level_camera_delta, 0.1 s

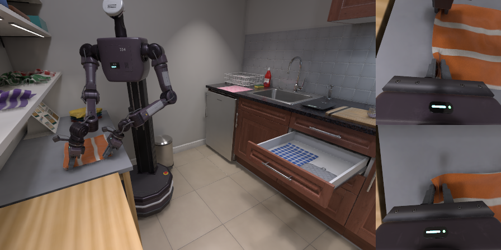R -631 560 797, -35 92 -18, -54 -5 84, 20. L -487 559 890, -55 77 -31, -54 -5 84, 11. Base. Camera 1356, -1 39 92, 100 2 0

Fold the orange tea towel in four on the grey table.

R498502503500500500490 L498503503501500500496 B500500500
